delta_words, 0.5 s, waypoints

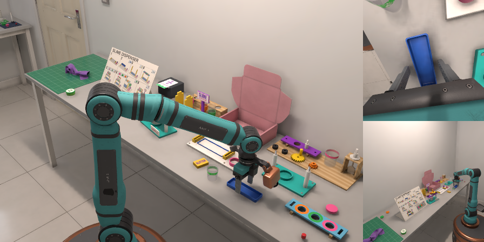R 256 1006 1169, 0 100 0, 71 0 71, 72. Base. Camera 1838, 0 51 86, 100 0 0

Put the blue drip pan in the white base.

R down 12
